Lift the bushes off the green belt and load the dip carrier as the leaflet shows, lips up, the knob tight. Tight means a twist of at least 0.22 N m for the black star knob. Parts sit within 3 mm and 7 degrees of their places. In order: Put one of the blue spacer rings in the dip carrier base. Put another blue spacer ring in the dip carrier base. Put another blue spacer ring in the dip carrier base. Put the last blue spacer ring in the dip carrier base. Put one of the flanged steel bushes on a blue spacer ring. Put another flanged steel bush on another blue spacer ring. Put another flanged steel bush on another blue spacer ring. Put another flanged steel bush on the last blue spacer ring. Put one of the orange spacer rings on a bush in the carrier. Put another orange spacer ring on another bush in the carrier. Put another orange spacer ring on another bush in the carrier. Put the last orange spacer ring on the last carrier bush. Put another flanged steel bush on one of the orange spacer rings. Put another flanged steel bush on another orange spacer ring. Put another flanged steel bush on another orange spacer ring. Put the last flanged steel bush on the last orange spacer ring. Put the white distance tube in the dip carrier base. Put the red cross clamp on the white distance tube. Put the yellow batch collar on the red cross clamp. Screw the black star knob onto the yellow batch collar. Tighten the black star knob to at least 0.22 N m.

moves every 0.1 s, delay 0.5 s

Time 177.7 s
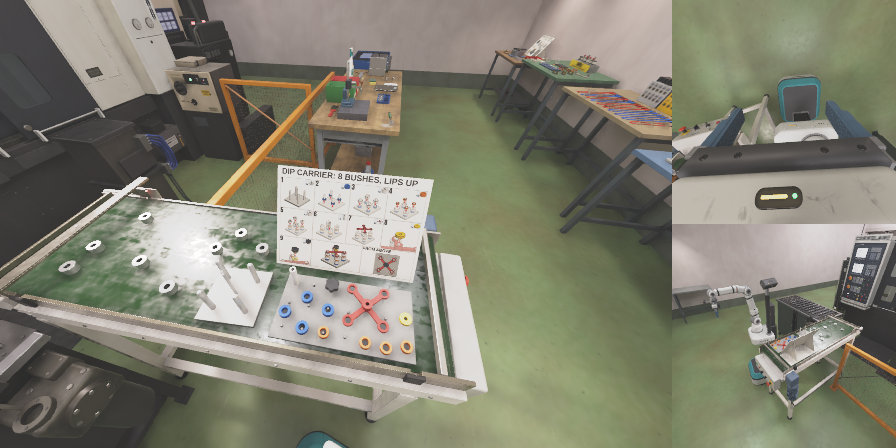C546 R623570169500600500458500409110e530520181 E615546

B462498571
B458497579
R500500501 B454496589
B450495596
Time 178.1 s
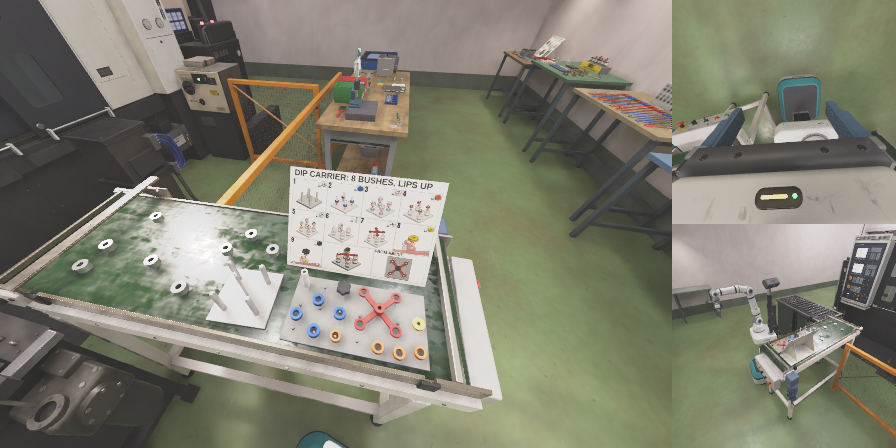C546 R623570169501600500458500409110e530520182 E615546

B447495602
B444494608
R500499501500499500500 B442493613
B440492616
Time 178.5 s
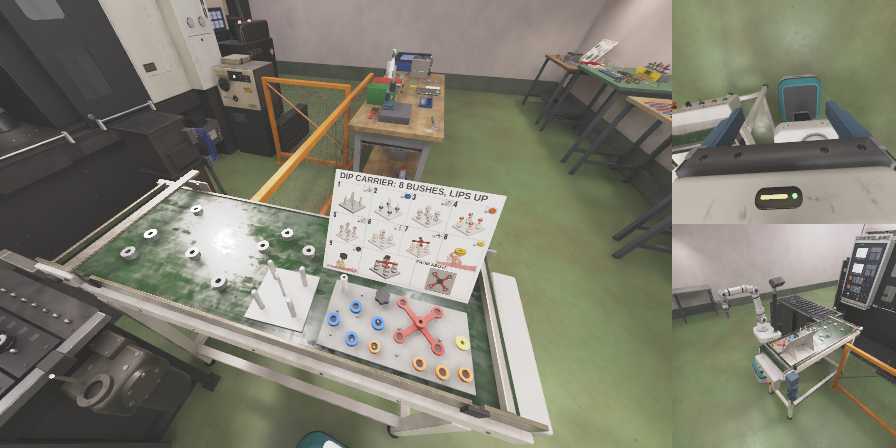C546 R623570169500600500458500409110e529520182 E615546

B439491619
B437490620
B436489620
B437491616
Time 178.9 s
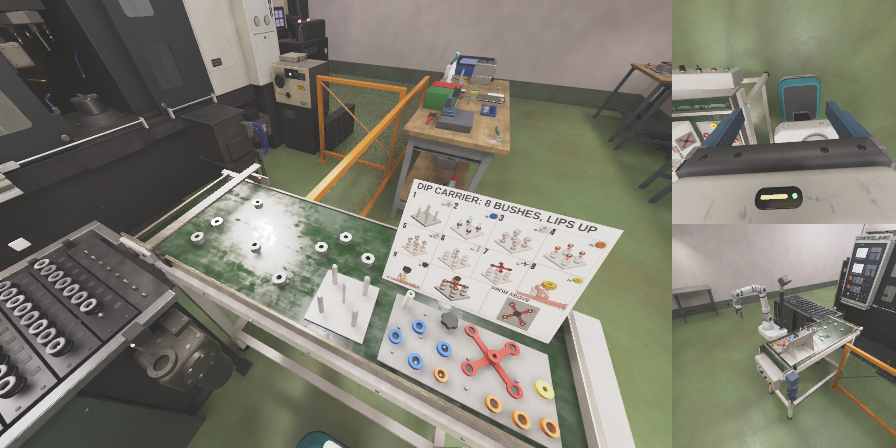C546 R623570170500600500458500409110e528520182 E615546

B437488615
B435485607
B440490597
R504502500 B441490591
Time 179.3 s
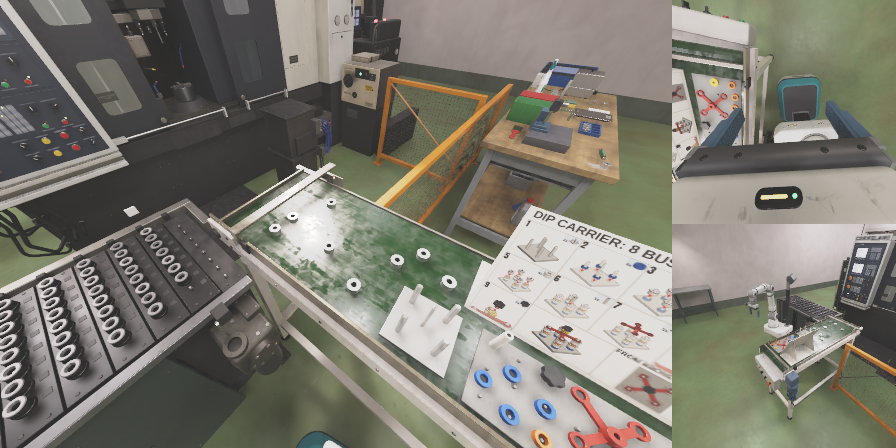C546 R623570170500600500459500409110e529520183 E615546

B438485575
R489496494 B441488565
B447494554
R511506503 B450492552
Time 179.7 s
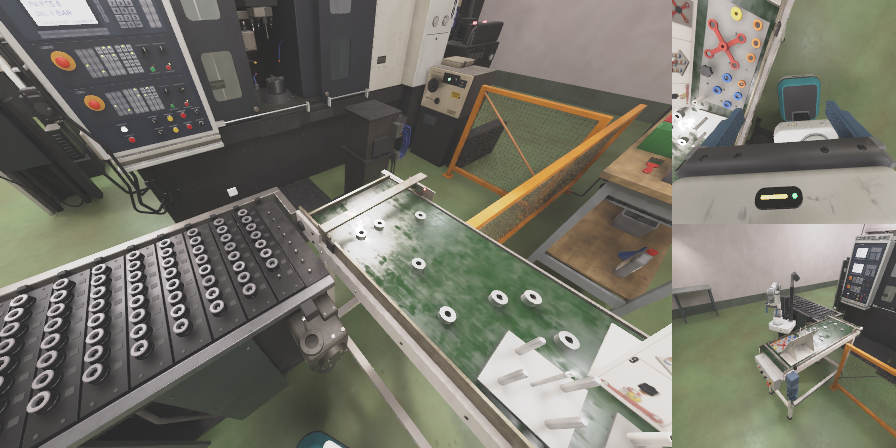C545 R624569170501600500459501409110e532520185 E615546

R499500497500501500500 B454490549
B461492548
B466492545
B468489535
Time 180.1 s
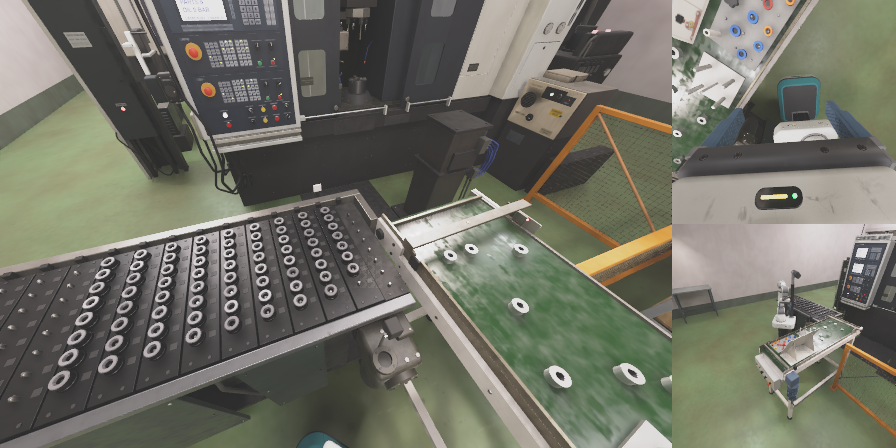C545 R623569170501600500459501409110e531520183 E615546

B473490530
R500499499 B479492523
B484491514
R499499497 B490490507
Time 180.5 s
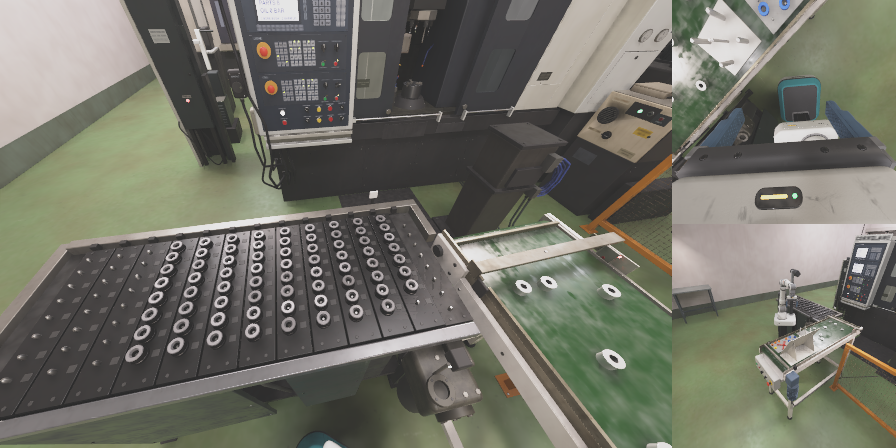C546 R623570169501600500458500409110e529520181 E615546

B495490504
B501490504
B509490508
B517490515
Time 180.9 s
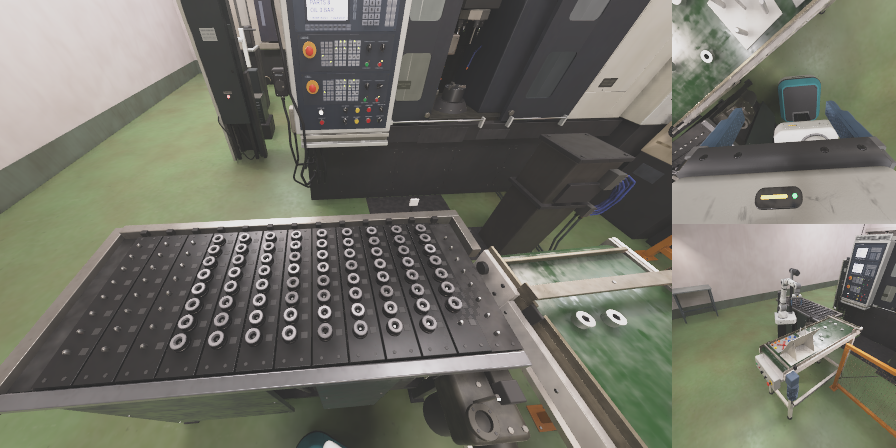C546 R623570169500600500458500409110e530520180 E615546

R501501499 B524491528
B531492542
B538494557
R500500501 B544495571
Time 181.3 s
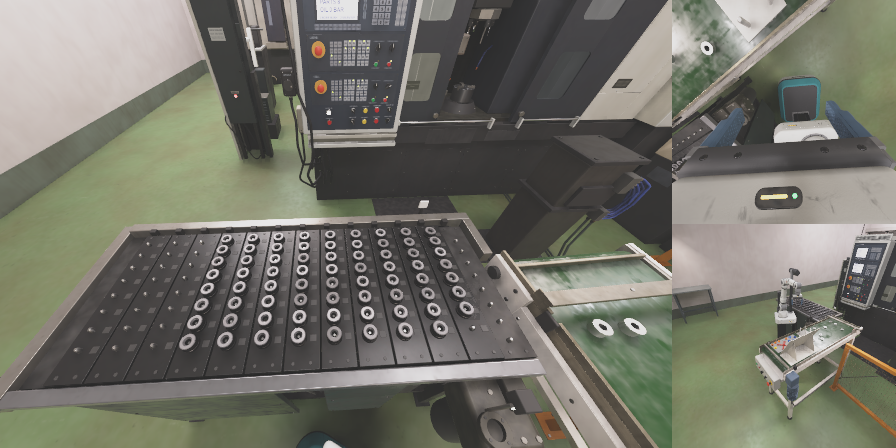C546 R623569169501600500458500409110e531520180 E615546

B549497582
B553499591
R500500501 B557502596
B560504598
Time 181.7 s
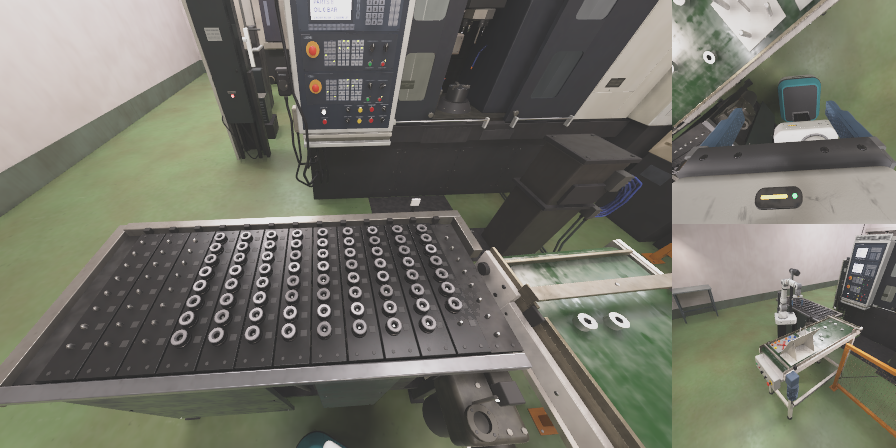C546 R623570169501600500458500409110e533520180 E615546

R502501501 B559505596
B558506593
B557509585
B554510574
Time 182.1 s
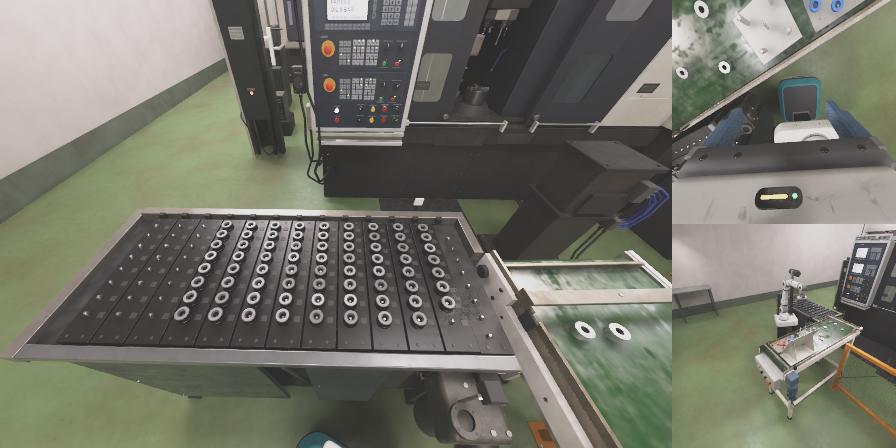C546 R623570169501600500458500409110e534520180 E615546

B547509565
B541510555
B537514532
R505503500 B529514522
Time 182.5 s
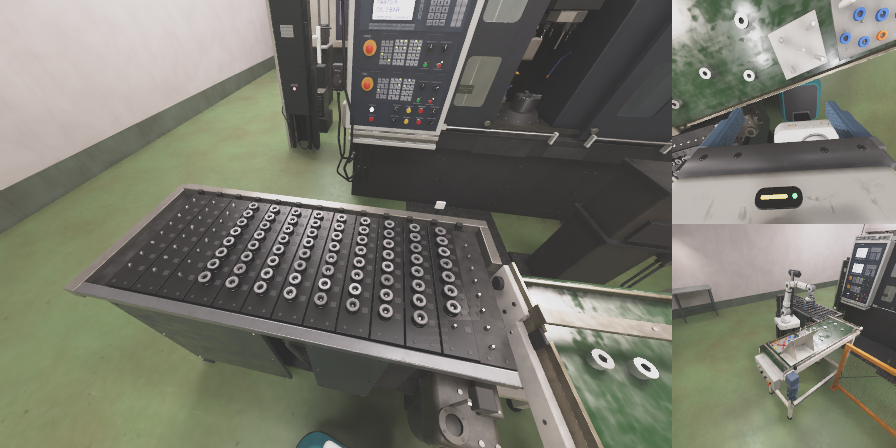C546 R623569170501600500458501409110e535520181 E615546

B522513513
R496497498 B514515503
hold
R500500500
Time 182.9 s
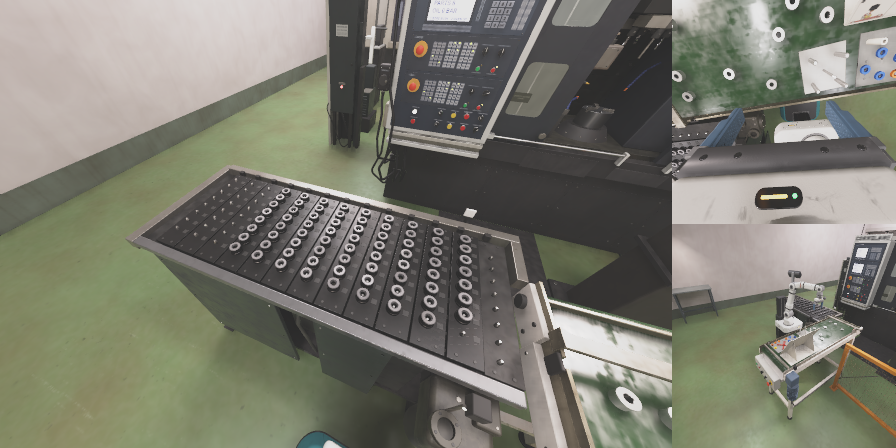C546 R623569170501600500458500409110e533520180 E615546

hold
hold
hold
hold
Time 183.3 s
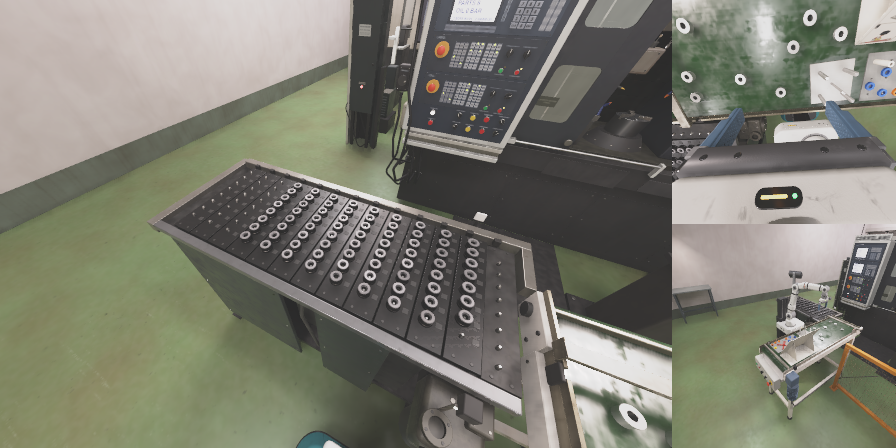C546 R623570169501600500458500409110e531520181 E615546

B500500500
E491500
E473500
E447501
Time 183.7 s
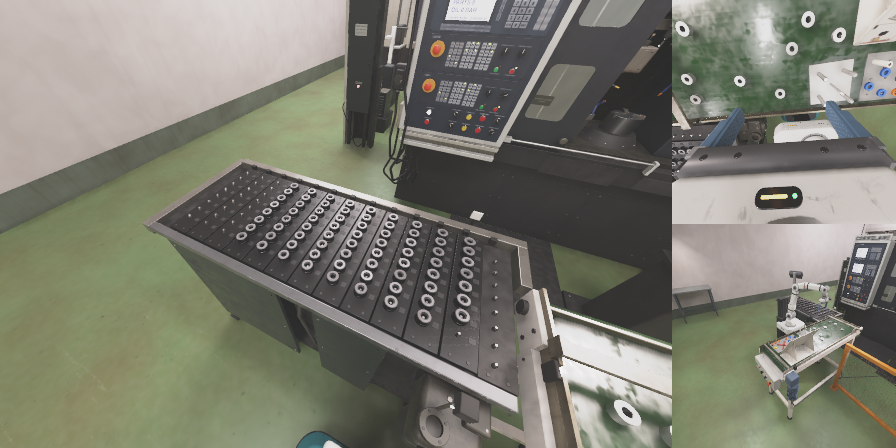C546 R623570169501600500458500409110e531520181 E615546

E418501
E390502
E365503
E345503
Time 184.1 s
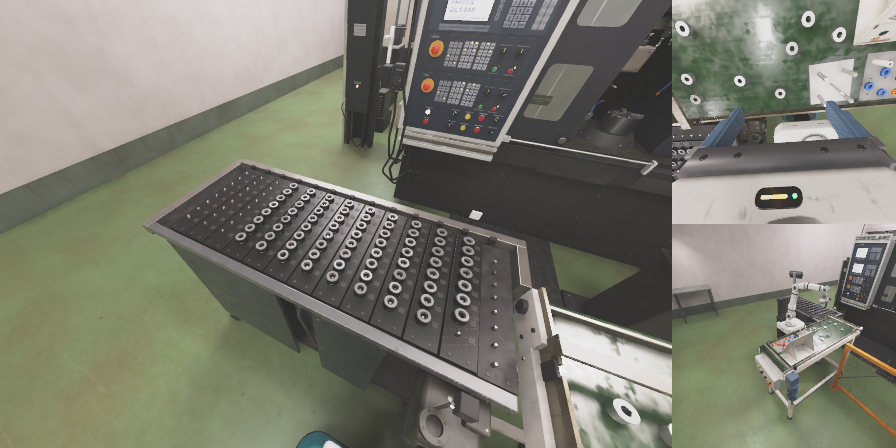C546 R625570173501600500461500408110e533520182 E613546

E330503
E321503
E317504
E320504
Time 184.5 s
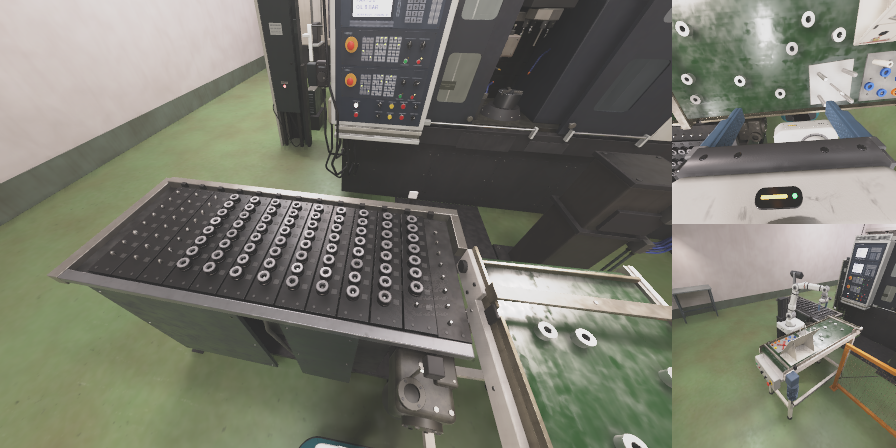C546 R638569225501600500498500400110e549520198 E591546

E329503
E345503
E365502
E390502
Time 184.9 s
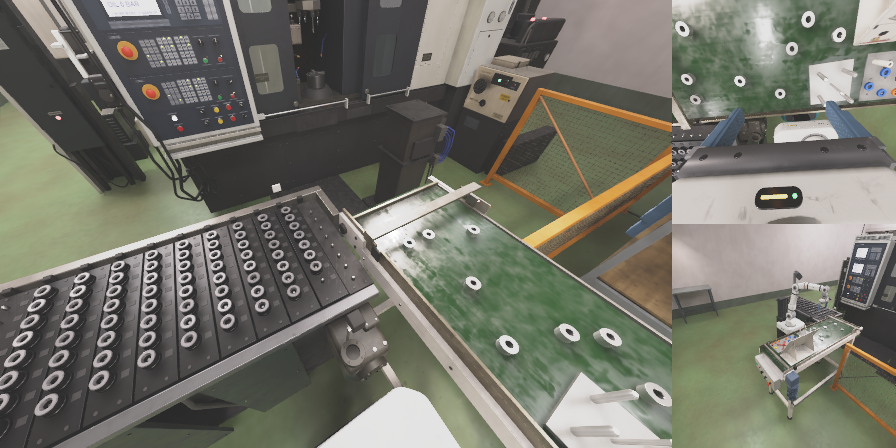C547 R608569318500600501564500423110e558520239 E550547

E418502
E449501
hold
hold
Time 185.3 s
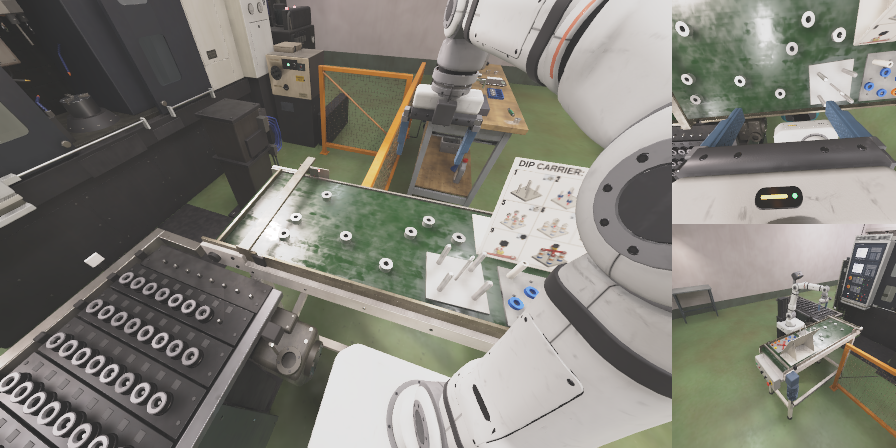C548 R530569367500600501598500480110e540519275 E511548

hold
hold
hold
hold
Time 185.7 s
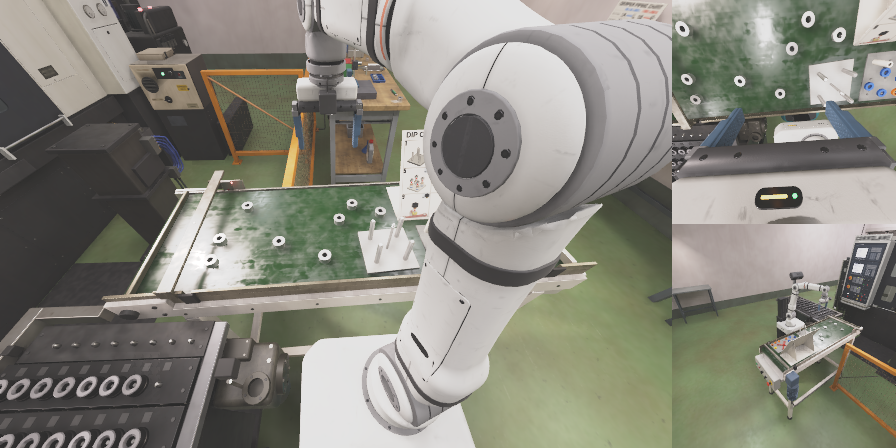C548 R491569370500600501600500508110e527519285 E495548

R513510498500500500460
R526521495500500500460
R539531493500500500460
R543534492500500500460
R545537492500500500460
R546537492500500500462
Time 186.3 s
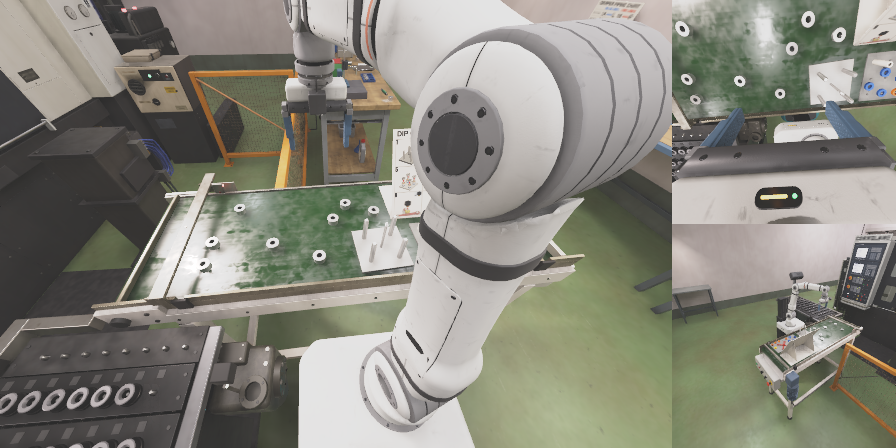C548 R490569370500600501600500510110e527519284 E494548

R546537491
R546537491
R546537492
R546538492
